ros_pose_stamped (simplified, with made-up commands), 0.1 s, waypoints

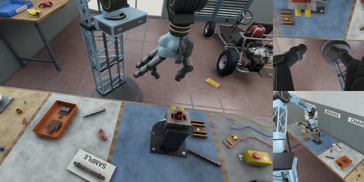R 698 -263 309, 1 0 -100, -81 -59 -1, 61, tips 0 -43 176, 30 124 158, 0 41 178, -30 123 158. Camera 891 -667 676, -45 51 -74, 72 69 3
pose: {position: {x: 0.6981, y: -0.2632, z: 0.3087}, orientation: {x: -0.891, y: 0.453, z: -0.005, w: 0.004}}
gripper: {position: 0.0605}
thumb: {thumb_x: 0.0000, thumb_y: -0.0431, thumb_z: 0.1761}
index: {index_x: 0.0303, index_y: 0.1238, index_z: 0.1579}
middle: {middle_x: 0.0000, middle_y: 0.0407, middle_z: 0.1781}
ring: {ring_x: -0.0303, ring_y: 0.1233, ring_z: 0.1583}

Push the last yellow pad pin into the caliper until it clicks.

pose: {position: {x: 0.6968, y: -0.2615, z: 0.3142}, orientation: {x: -0.891, y: 0.454, z: -0.001, w: 0.003}}
gripper: {position: 0.0603}
thumb: {thumb_x: 0.0000, thumb_y: -0.0428, thumb_z: 0.1763}
index: {index_x: 0.0303, index_y: 0.1252, index_z: 0.1572}
middle: {middle_x: 0.0000, middle_y: 0.0409, middle_z: 0.1780}
ring: {ring_x: -0.0303, ring_y: 0.1248, ring_z: 0.1575}
